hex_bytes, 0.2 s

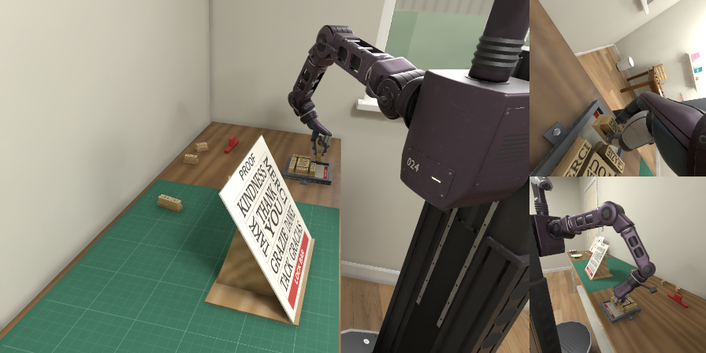R 228 497 1104, -7 94 -34, 98 0 -19, 4, tips 13 28 105, 13 53 106, 5 37 56, -8 34 50, -18 34 46. Base. Camera 1363, 3 48 88, 100 -7 0

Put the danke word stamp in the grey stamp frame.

8078108677D2830816FFF800800800800800800800800800800800800800800800800800800
